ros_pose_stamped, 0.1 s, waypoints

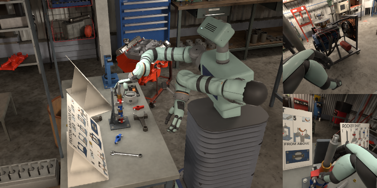R 583 -157 203, 35 36 -87, 74 -67 2, 33, tips 12 16 104, 20 62 105, 5 62 105. L 450 343 336, 47 -1 -88, -1 -100 1, 38, tips 13 -14 105, 20 -65 105, 5 -64 106. Base. Camera 753 1228 1074, -18 -83 -53, -97 22 -2
right_pose: {position: {x: 0.5832, y: -0.1570, z: 0.2027}, orientation: {x: -0.881, y: -0.397, z: -0.240, w: 0.095}}
right_gripper: {position: 0.0333}
right_thumb: {thumb_x: 0.0125, thumb_y: 0.0159, thumb_z: 0.1045}
right_index: {index_x: 0.0204, index_y: 0.0618, index_z: 0.1054}
right_middle: {middle_x: 0.0048, middle_y: 0.0617, middle_z: 0.1048}
left_pose: {position: {x: 0.4505, y: 0.3428, z: 0.3360}, orientation: {x: 0.970, y: -0.005, z: 0.245, w: 0.005}}
left_gripper: {position: 0.0380}
left_thumb: {thumb_x: 0.0130, thumb_y: -0.0138, thumb_z: 0.1048}
left_index: {index_x: 0.0201, index_y: -0.0646, index_z: 0.1054}
left_middle: {middle_x: 0.0051, middle_y: -0.0643, middle_z: 0.1058}
base: {forward: 0.0000, left: 0.0000, turn_left: 0.000}

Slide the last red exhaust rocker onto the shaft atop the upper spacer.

right_pose: {position: {x: 0.5832, y: -0.1569, z: 0.2027}, orientation: {x: -0.881, y: -0.397, z: -0.240, w: 0.095}}
right_thumb: {thumb_x: 0.0126, thumb_y: 0.0152, thumb_z: 0.1045}
right_index: {index_x: 0.0204, index_y: 0.0619, index_z: 0.1054}
right_middle: {middle_x: 0.0047, middle_y: 0.0610, middle_z: 0.1047}
left_pose: {position: {x: 0.4504, y: 0.3431, z: 0.3360}, orientation: {x: 0.969, y: -0.006, z: 0.247, w: 0.003}}
left_gripper: {position: 0.0381}
left_index: {index_x: 0.0201, index_y: -0.0638, index_z: 0.1053}
